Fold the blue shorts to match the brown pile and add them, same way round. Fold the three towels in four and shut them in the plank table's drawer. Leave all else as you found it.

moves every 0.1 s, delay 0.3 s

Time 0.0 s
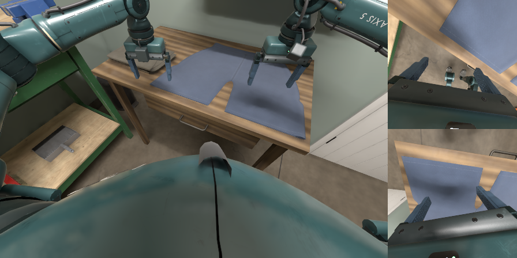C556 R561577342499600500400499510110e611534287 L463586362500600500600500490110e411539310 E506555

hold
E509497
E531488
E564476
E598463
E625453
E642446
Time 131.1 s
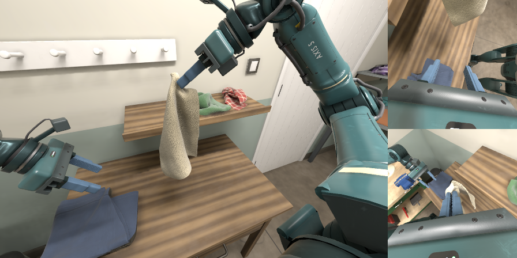C535 R494529332428567519525500597003e590541324 L438585308551582525544500410058e377557230 E471534

hold
hold
hold
hold
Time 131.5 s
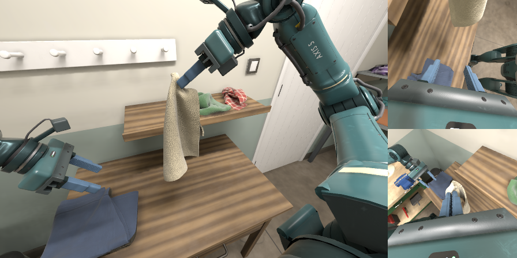C535 R494529332428567519525500597003e590541324 L438585308551582525544500410058e377557230 E471534

hold
hold
hold
hold
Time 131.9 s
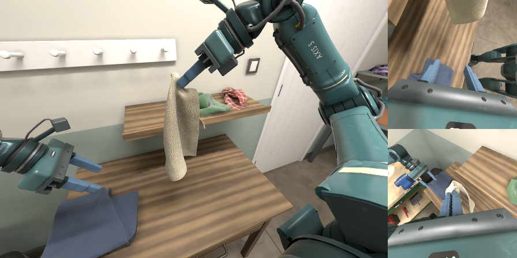C535 R494529332428567519525500597003e590541324 L438585308551582525544500410058e377557230 E471534

hold
hold
hold
hold
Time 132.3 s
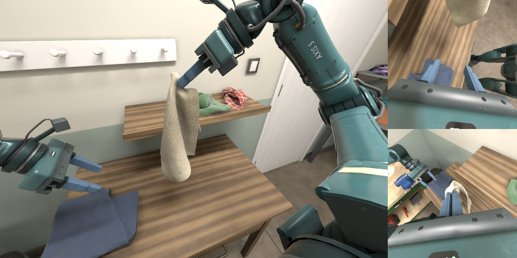C535 R494529332428567519525500597003e590541324 L438585308551582525544500410058e377557230 E471534

hold
hold
hold
hold
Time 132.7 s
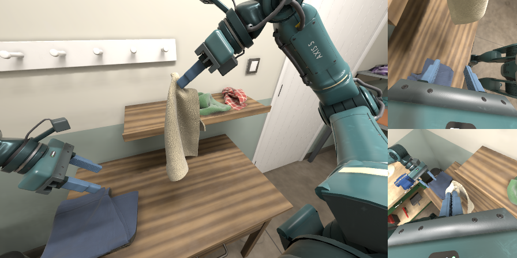C535 R494529332428567519525500597003e590541324 L438585308551582525544500410058e377557230 E471534

hold
hold
hold
hold
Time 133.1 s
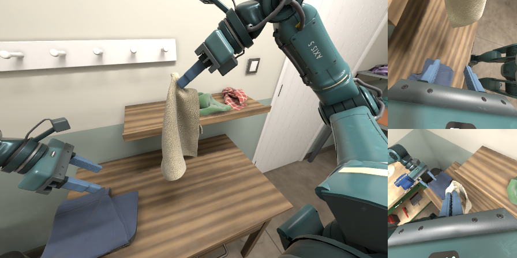C535 R494529332428567519525500597003e590541324 L438585308551582525544500410058e377557230 E471534

hold
hold
hold
hold
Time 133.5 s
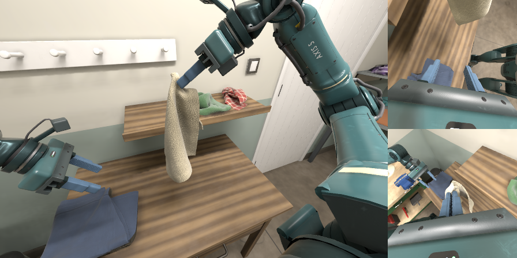C535 R494529332428567519525500597003e590541324 L438585308551582525544500410058e377557230 E471534

hold
hold
hold
hold
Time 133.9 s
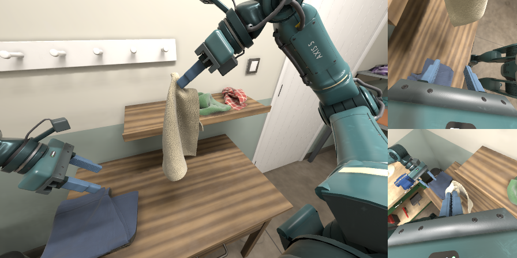C535 R494529332428567519525500597003e590541324 L438585308551582525544500410058e377557230 E471534

hold
hold
hold
hold
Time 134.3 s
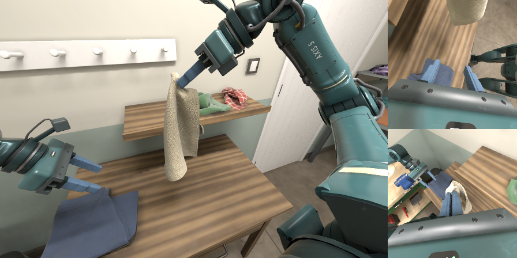C535 R494529332428567519525500597003e590541324 L438585308551582525544500410058e377557230 E471534

hold
hold
hold
hold
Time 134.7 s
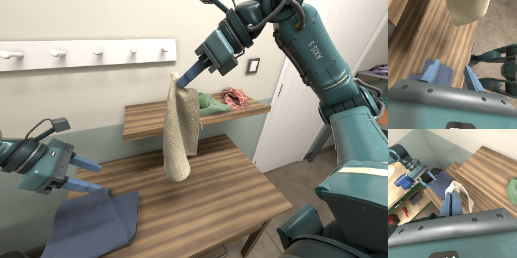C535 R494529332428567519525500597003e590541324 L438585308551582525544500410058e377557230 E471534

hold
hold
hold
hold
